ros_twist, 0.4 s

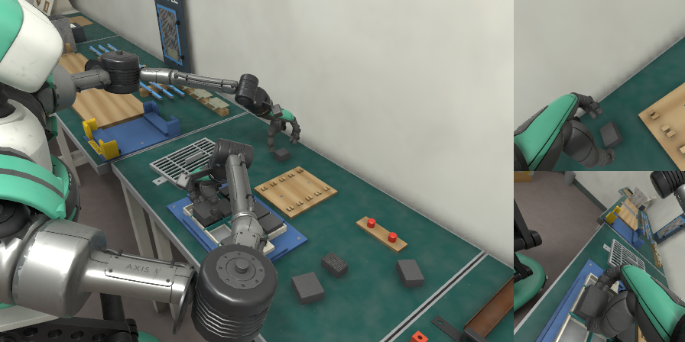R 385 53 57, 1 1 -100, -26 97 1, 50, tips 15 13 124, 23 78 125, 6 78 125, -10 42 56, -22 42 51. L 678 238 51, 2 0 -100, -98 -21 -2, 63, tips 15 -8 124, 24 -86 125, 6 -86 126, -10 -40 66, -21 -39 60. Base. Camera 215 -658 670, 32 75 -58, 92 -40 -2

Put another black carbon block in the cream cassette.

right_twist: {linear: {x: 0.000, y: 0.000, z: -0.022}, angular: {x: 0.00, y: 0.00, z: 0.00}}
right_gripper: {position: 0.035}
right_thumb: {thumb_x: 0.000, thumb_y: 0.000, thumb_z: 0.000}
right_index: {index_x: 0.000, index_y: 0.000, index_z: 0.000}
right_middle: {middle_x: 0.000, middle_y: 0.000, middle_z: 0.000}
right_ring: {ring_x: 0.000, ring_y: 0.000, ring_z: 0.000}
right_little: {little_x: 0.000, little_y: 0.000, little_z: 0.000}
left_twist: {linear: {x: 0.000, y: 0.000, z: 0.000}, angular: {x: 0.00, y: 0.00, z: 0.00}}
left_gripper: {position: 0.063}
left_thumb: {thumb_x: 0.000, thumb_y: 0.000, thumb_z: 0.000}
left_index: {index_x: 0.000, index_y: 0.000, index_z: 0.000}
left_middle: {middle_x: 0.000, middle_y: 0.000, middle_z: 0.000}
left_ring: {ring_x: 0.000, ring_y: 0.000, ring_z: 0.000}
left_little: {little_x: 0.000, little_y: 0.000, little_z: 0.000}
cmd_vel: {linear: {x: 0.000, y: 0.000}, angular: {z: 0.000}}
